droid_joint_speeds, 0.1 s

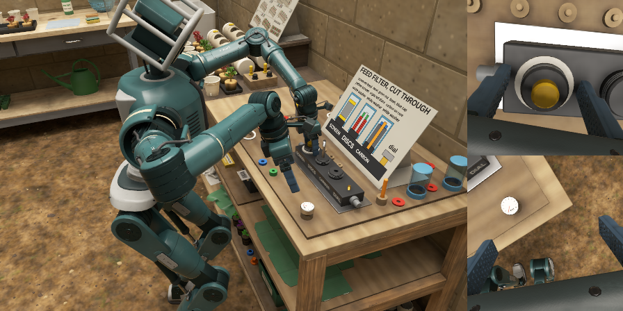R joints 140 66 -120 126 -82 81 56, 405 -267 238, 34 0 -94, 1 -100 0, 110. L joints 108 25 -121 93 -84 65 78, 518 120 72, 17 5 -99, 23 -97 -1, 73. Torso joints 336. Base. Camera 306 -1074 834, -5 83 -55, 100 3 -4

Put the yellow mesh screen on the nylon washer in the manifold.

[0.00, 0.01, 0.00, 0.01, 0.00, 0.00, 0.00, 0.00, 0.11, 0.08, 0.05, 0.05, 0.08, 0.10, -0.06, 0.34, 0.001, 0.000, 0.000, 0.00]
